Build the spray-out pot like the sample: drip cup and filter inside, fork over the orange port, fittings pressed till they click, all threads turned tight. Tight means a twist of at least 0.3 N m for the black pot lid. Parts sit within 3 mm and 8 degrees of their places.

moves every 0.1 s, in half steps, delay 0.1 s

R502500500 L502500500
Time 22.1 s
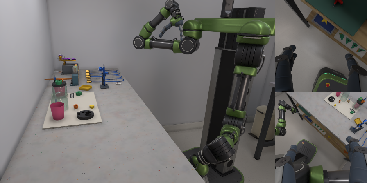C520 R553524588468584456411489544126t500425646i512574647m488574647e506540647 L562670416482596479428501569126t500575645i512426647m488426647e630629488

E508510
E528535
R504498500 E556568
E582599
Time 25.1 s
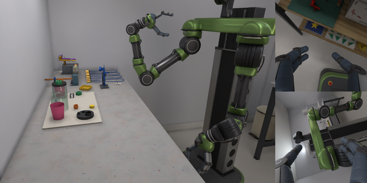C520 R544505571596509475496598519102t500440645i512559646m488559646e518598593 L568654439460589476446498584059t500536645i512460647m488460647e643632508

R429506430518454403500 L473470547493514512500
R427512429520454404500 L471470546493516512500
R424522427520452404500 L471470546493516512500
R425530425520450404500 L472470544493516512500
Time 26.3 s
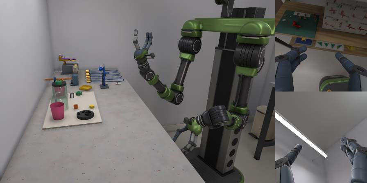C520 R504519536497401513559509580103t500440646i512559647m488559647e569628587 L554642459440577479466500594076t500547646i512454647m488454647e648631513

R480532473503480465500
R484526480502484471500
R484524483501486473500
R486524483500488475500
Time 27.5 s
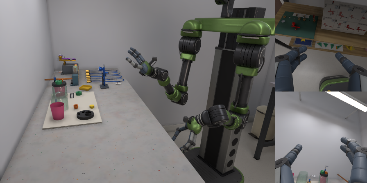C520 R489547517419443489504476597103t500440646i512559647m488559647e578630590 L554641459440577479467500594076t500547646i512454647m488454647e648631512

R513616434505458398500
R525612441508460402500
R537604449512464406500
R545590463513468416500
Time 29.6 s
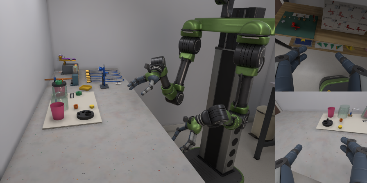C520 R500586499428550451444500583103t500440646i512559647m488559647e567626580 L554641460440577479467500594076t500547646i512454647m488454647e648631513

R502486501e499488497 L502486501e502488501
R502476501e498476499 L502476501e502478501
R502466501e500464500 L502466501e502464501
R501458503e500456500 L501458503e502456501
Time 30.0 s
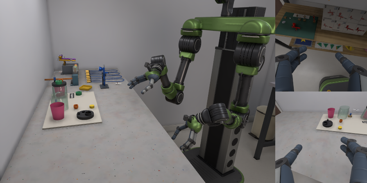C520 R500584499428550451444500583103t500440646i512559647m488559647e567624579 L554638459440577479467500594076t500547646i512454647m488454647e648630512

R501448503e496448498 L501448503e500450500
R501438503e494444494 L501438503e498448499
R502434501500500500500e493442492 L502436501e497446496
R502436501e494442494 L502436501e497446496
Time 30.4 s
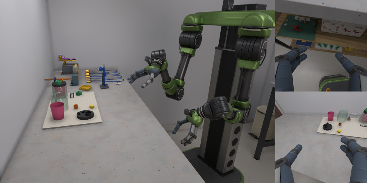C520 R500575499428550451444500583103t500440646i512559647m488559647e567617579 L554630460440577479467500594076t500547646i512454647m488454647e648622512

R502442501e497444496 L502442501e498446499
R501444503e498446499 L500444500e498446499
R501444503e498446499 L500444500e500446500
R501444503e498444499 L502444501e500446500
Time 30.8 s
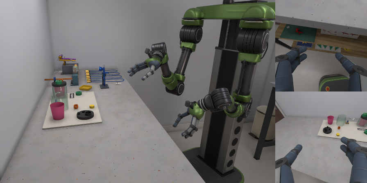C520 R500565499428550451444500583103t500440646i512559647m488559647e566607578 L554620460440577479467500594076t500547646i512454647m488454647e647614512

R502446501e500446500 L501444503e500446500
R502444501e498446499 L501444503e500446500
R502446501e500446500 L501446503e500446500
R502446501e500446500 L502446501e500446500
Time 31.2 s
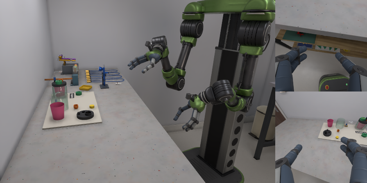C520 R500556499428550451444500583103t500440646i512559647m488559647e566598578 L554611460440577479467500594076t500547646i512454647m488454647e647605512

R501444503e500446500 L502444501e500446500
R503444504e500446500 L502444501e500446500
R503446504e500446500 L502446501e500446500
R502448501e502446501 L502448501e500446500
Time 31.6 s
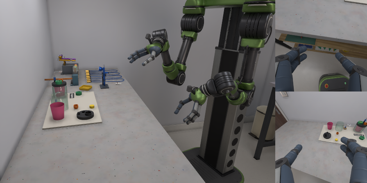C520 R500547499428550451444500583103t500440646i512559647m488559647e566589578 L554602460440577479467500594076t500547646i512454647m488454647e647596512

R502446501e500446500 L501446503e500446500
R502446501e500446500 L501446503e500446500
R501444503e498446499 L501444503e500446500
R501442503e498444499 L502444501e498446499
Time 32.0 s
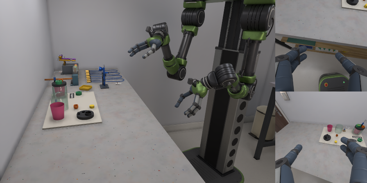C520 R500539499428550451444500583103t500440646i512559647m488559647e566580578 L554593460440577479467500594076t500547646i512454647m488454647e647587512

R501442503e498444499 L502442501e498446499
R502444501e498444499 L502444501e498446499
R502446501e500446500 L502444501e500446500
R504446502e500446500 L501444503e500446500
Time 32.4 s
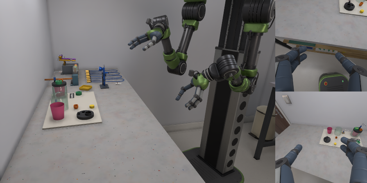C520 R500530499428550451444500583103t500440646i512559647m488559647e566571578 L554584460440577479467500594076t500547646i512454647m488454647e647578512

R503446504e500446500 L501444503e500446500
R503446504e500446500 L501446503e500446500
R501444503e498446499 L502446501e500446500
R502446501e500446500 L502448501e500446500
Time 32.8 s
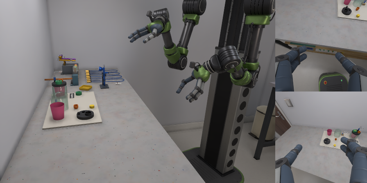C520 R500521499428550451444500583103t500440646i512559647m488559647e566563579 L554575460440577479467500594076t500547646i512454647m488454647e647569512

R502448501e502446501 L502450501e502446501
R502456501e506448506 L502454501e503446504
R501464503e505456507 L501462503e503452504
R501474503e504468505 L501472503e502466501
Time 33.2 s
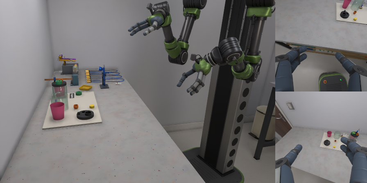C520 R500513498428550451444500583103t500440646i512559647m488559647e566554579 L554567459440577479467500594076t500547646i512454647m488454647e647560512

R501484503
hold
hold
hold
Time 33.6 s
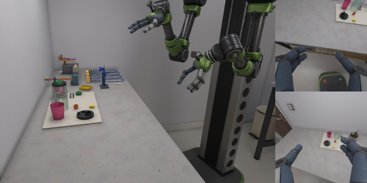C520 R500511499428550451444500583103t500440646i512559647m488559647e567550580 L554565460440577479467500594076t500547646i512454647m488454647e648556513

R504496502 B501500499
B507498497
B517495493
B527491489
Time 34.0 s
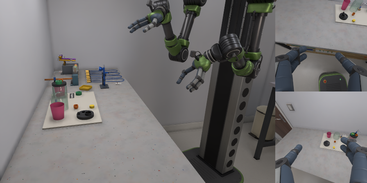C520 R499510499428550452444500583103t500440646i512559647m488559647e566550580 L552565460439577479468500595076t500547646i512454647m488454647e647556512

L491502500500500500500 B536488486
B543485483
B550484480
B554482478
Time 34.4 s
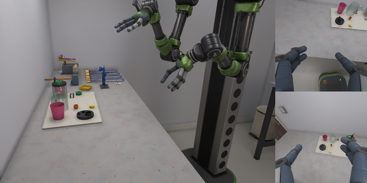C520 R479510502426550455448500585103t500440646i512559647m488559647e552550580 L530565461438577482472500596076t500547646i512454647m488454647e630556509

B557481476
B557480476
B557481476
B555482478
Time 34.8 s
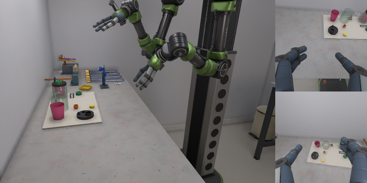C520 R449511509423550460454500589103t500440646i512559647m488559647e528550581 L498565464437577487479500598076t500547646i512454647m488454647e601556506

B551483479
B545485481
B538488484
B529491488
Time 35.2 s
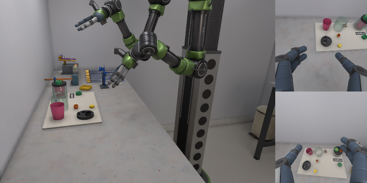C520 R424511517421550465460500591103t500440646i512559647m488559647e507550584 L470565469437577490485500599076t500547646i512454647m488454647e575556504

B520494492
B510497496
hold
hold
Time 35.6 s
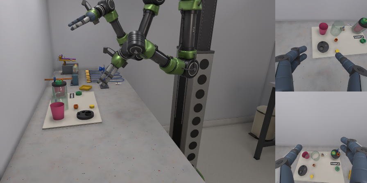C520 R416511520420550466461500592103t500440646i512559647m488559647e498550586 L460565471437577492487500599076t500547646i512454647m488454647e564556504

R502518492499500502500 L484504497504492495500 B500500500
R494546486499498504500 L457514497508484486500
R485582473499498504500 L422526495513472477500
R484608464496496505500 L399534495518464468500
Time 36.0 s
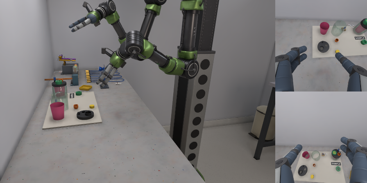C520 R417514518420549466461500592103t500440646i512559647m488559647e500551587 L458566470440580490481498598076t500547646i512454647m488454647e562556502

R488626457496496507500 L385538492520456462500
R491636453495496511500 L375540491523450459500
R491642453495496511500 L371542492523448457500
R489644453495496511500 L367542491523446457500
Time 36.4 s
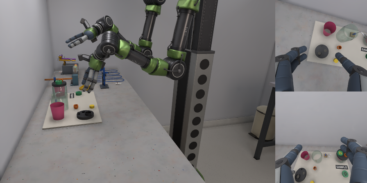C520 R413535511418545464459500591103t500440646i512559647m488559647e509554592 L438574469462592488457493590076t500547646i512454647m488454647e544555493

R487646452495496509500 L369542490523448459500
R487646452495496509500 L374542489522450461500
R489644453497496510500 L390542490521456467500
R491638455497496510500 L411542492517464472500
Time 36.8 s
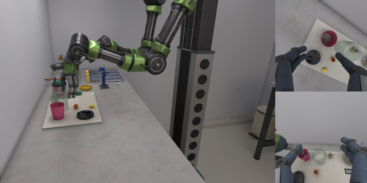C520 R411559502417540461457500590103t500440646i512559647m488559647e514555595 L417581467488599494431496572076t500547646i512454647m488454647e519547486

R491622462497498510500 L443542495512476481500
R494606471496498507500 L470540497505486489500
R497584482 L490530499
R498562491
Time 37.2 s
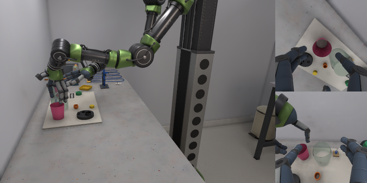C520 R409579496416535459456500590103t500440646i512559647m488559647e512554593 L408589466500600500422500562076t500547646i512454647m488454647e504538482

R501538496
R500518500
hold
hold
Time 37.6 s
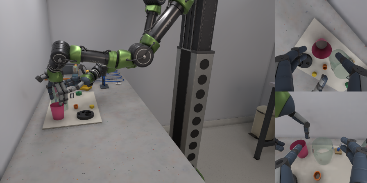C520 R409586495416534458456500590103t500440646i512559647m488559647e511554592 L407590466500600500421500562076t500547646i512454647m488454647e504538482

hold
R495518496498498506500 L500510500
R486540492494498513500 L499522502
R476564489490498518500 L499530502
R470574489490500520500 L499530502
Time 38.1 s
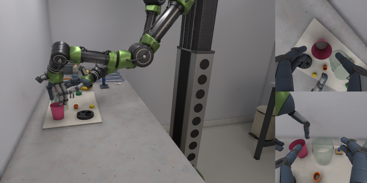C520 R408589494415532457455500589103t500440646i512559647m488559647e510554591 L407591466500600500421500562076t500547646i512454647m488454647e504538482

R469572491490500518500 L502522501
R475558494493502517500
R484534497
R494514500498502508500
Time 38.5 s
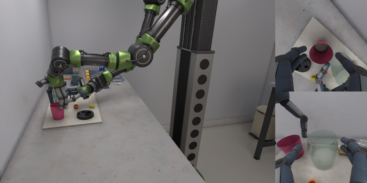C520 R403600492413521455454500589103t500440646i512559647m488559647e502551584 L407596466500600500421500562076t500547646i512454647m488454647e503538482

hold
hold
hold
hold
